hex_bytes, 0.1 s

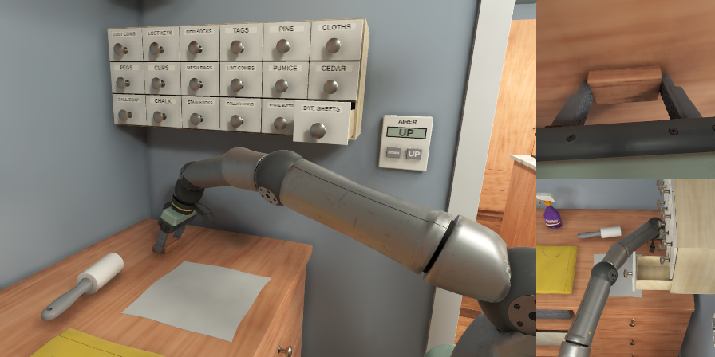R -272 415 914, -38 91 14, -34 0 -94, 74. Camera 433, 1 23 97, 100 -3 0

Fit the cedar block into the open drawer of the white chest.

8368327637DD8007B26AF
